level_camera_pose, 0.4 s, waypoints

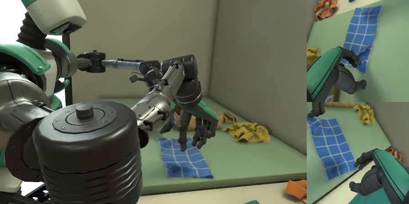R 109 270 593, -9 99 -7, 74 11 67, 40, tips 15 19 124, 23 74 125, 7 74 125, -10 40 66, -21 39 59. L 30 326 859, -16 98 13, -75 -20 63, 41, tips 15 -19 124, 24 -75 125, 6 -75 125, -10 -40 66, -21 -40 59. Base. Camera 377, 1 26 97, 100 -4 0
R527568398491599493574511567040t500500500i500500500m500500500r500500500l500500500 L508581465484598513425480563041t500500500i500500500m500500500r500500500l500500500 B500500500

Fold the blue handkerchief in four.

L515576456491599511438486577041
